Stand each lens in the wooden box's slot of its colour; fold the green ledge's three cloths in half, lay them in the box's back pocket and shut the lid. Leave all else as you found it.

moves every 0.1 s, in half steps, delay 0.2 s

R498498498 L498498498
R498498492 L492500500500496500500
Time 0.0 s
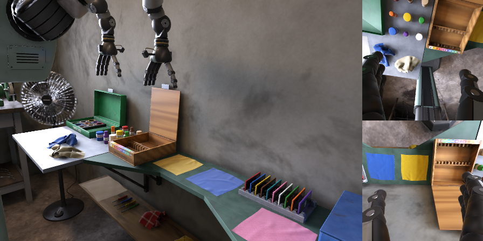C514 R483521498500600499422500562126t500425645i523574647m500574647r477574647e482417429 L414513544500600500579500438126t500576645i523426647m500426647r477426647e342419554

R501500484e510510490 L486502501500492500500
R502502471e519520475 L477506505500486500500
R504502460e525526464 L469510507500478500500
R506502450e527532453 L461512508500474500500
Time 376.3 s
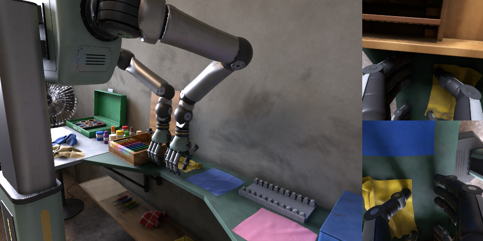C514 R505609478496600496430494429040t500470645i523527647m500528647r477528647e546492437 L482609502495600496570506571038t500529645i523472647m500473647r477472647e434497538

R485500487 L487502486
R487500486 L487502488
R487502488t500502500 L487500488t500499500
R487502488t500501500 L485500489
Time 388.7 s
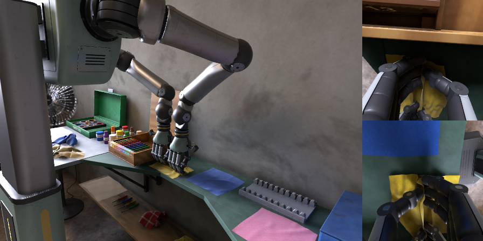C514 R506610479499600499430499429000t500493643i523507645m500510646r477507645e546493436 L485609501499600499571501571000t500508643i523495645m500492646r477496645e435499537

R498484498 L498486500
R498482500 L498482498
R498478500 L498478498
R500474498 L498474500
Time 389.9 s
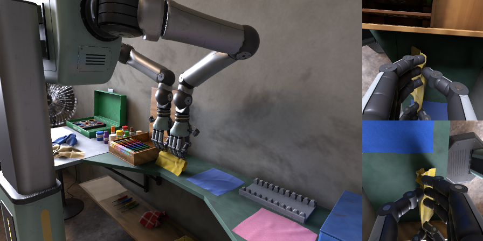C514 R506592479499600499430499429000t500493643i523507645m500510646r477507645e549484433 L486592501500600499571501571000t500508643i523495645m500492646r477496645e434490541

R498456500e504468501 L498456500e505466503
R498462498 L498462498e507456503
R496468499 L498468498e508456500
R498476500 L498474498e502472502
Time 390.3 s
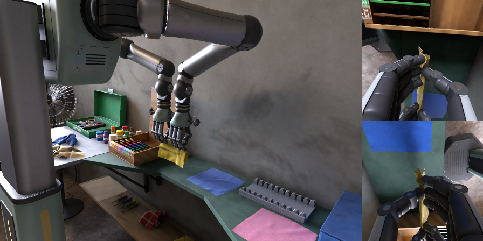C514 R506583479499600499430499429000t500493643i523507645m500510646r477507645e550477432 L486582501499600499570501571000t500508643i523495645m500492646r477496645e433483543

R498484500 L498482500e498490502
hold
R496496501
hold
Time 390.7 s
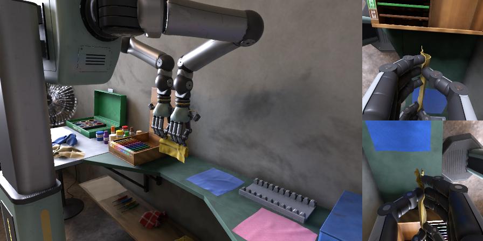C514 R506578479499600499429499429000t500493643i523507645m500510646r477507645e550474432 L486578501499600499570501571000t500508643i523495645m500492646r477496645e434477544

hold
hold
hold
hold
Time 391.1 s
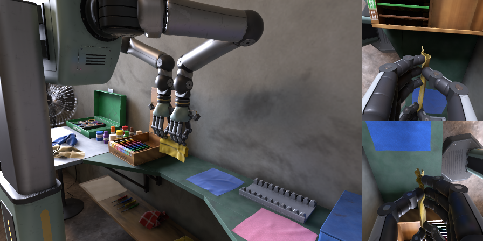C514 R506578479499600499429499429000t500493643i523507645m500510646r477507645e550474432 L486578501499600499570501571000t500508643i523495645m500492646r477496645e434477543

hold
hold
hold
R489494504 L487492505
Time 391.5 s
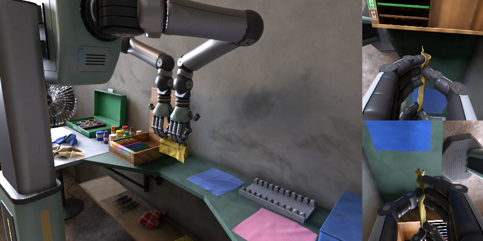C514 R506578479499600499430499429000t500493643i523507645m500510646r477507645e550474432 L486578501499600499570501571000t500508643i523495645m500492646r477496645e434477543

R480486512502500500500 L478486511
R468480523 L465480520502500498500
R455478530502500498500 L455478528e467468527
R443482539 L445482538e458458533
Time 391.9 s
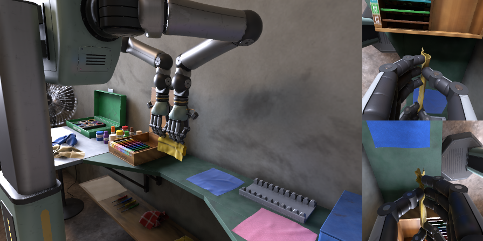C514 R504577481499600500429499429000t500493643i523507645m500510646r477507645e550473433 L483576503499600499571501571000t500508643i523495645m500492646r477496645e432476545

R438488546 L438490546e446466536
R437494548e458498572 L435496549e437484538
R435496551e451480576 L437496550
R437498548e450482572 L437498550
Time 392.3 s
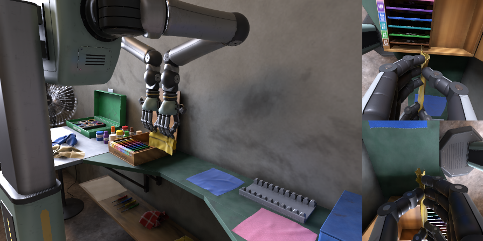C514 R492574490500600500430500429000t500493643i523507645m500510646r477507645e544473446 L471573511500600500571500571000t500508643i523495645m500492646r477496645e423469552

R437498548 L437498548
R438498546 L439498548
R438498546 L439498548
R438500546 L441500547e422508519
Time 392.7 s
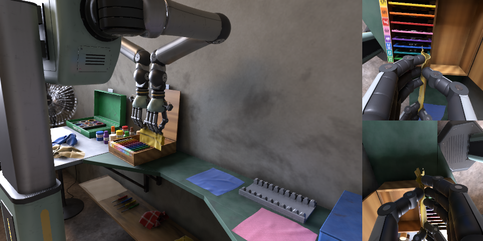C514 R478573501501600500430500429000t500493643i523507645m500510646r477507645e533470461 L457573523501600500571500571000t500508643i523495645m500492646r477496645e407467560

R440504545 L443504547
R450508541 L450510541
R462510531 L462510533
R474508520 L472508522
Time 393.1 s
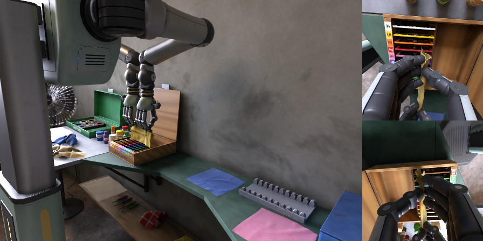C514 R465574512501600500430500429000t500493643i523507645m500510646r477507645e520472473 L444574534501600500571500571000t500508643i523495645m500492646r477496645e389468564

R484504512 L484504512
R493502506 L493502504
hold
hold
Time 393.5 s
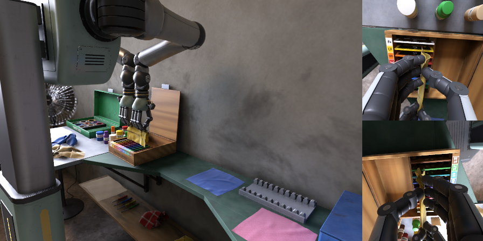C514 R460576517501600500430501429000t500493643i523507645m500510646r477507645e513475477 L439576539500600500571500571000t500508643i523495645m500492646r477496645e380469565

hold
hold
R501498496 L501498496
R503498493 L503498495
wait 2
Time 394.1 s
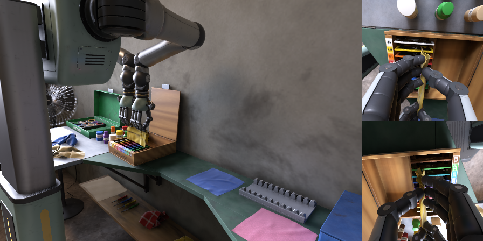C514 R460576517501600500430501429000t500493643i523507645m500510646r477507645e513475477 L439576539500600500571500571000t500508643i523495645m500492646r477496645e380469565

hold
R500504498 L500502498
R500508500 L502506500
R502514500500500502500 L504512499
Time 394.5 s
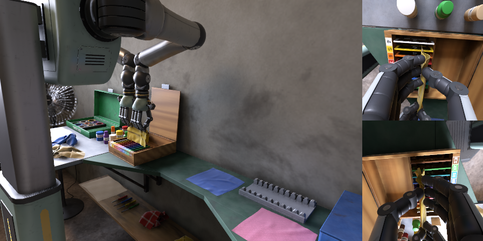C514 R460576517501600500430501429000t500493643i523507645m500510646r477507645e513475477 L439576539500600500571500571000t500508643i523495645m500492646r477496645e381469565

R506518501 L504518501
R509520506 L507520505502500500500
R510520510 L512520508
R512522510502498498500 L512520510502500498500
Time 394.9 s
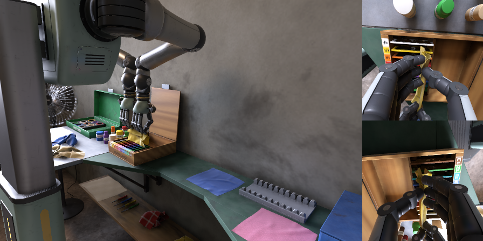C514 R461580518500600500430500429000t500493643i523507645m500510646r477507645e513477477 L440579539500600500570500571000t500508643i523495645m500492646r477496645e381471565

R514520509 L513520512503500497500
R515518511503500497500 L515518511503500497500
R515518511 L517518511503500497500
R515518511503500497500 L515518511503500497500
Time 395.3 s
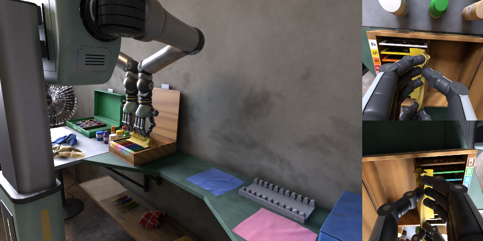C514 R464585521501600501430501428000t500493643i523507645m500510646r477507645e512479477 L443584542501600502571498571000t500508643i523495645m500492646r477496645e383474565

R515518511505500497500 L515518513503500497500
R515518513505500497500e493506504 L515516513503500495500
R515518513503500495500e491502504 L515516511505500495500
R515516513503500497500 L515516511
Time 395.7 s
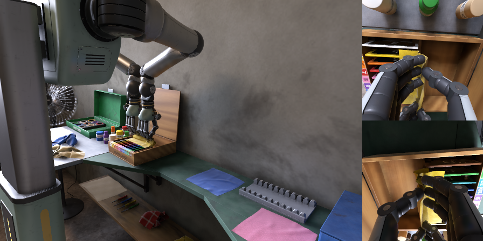C514 R467589524503600504430505429000t500493643i523507645m500510646r477507645e512481477 L446589546504600504570495571000t500508643i523495645m500492646r477497645e386476564

R515516511503500497500 L515516511503500497500e518508496
R517516511503500497500 L515516513505500495500t500495498e514504497
R515518511505500497500 L515518511e510510498
R515518511505502495500 L513518512503500497500
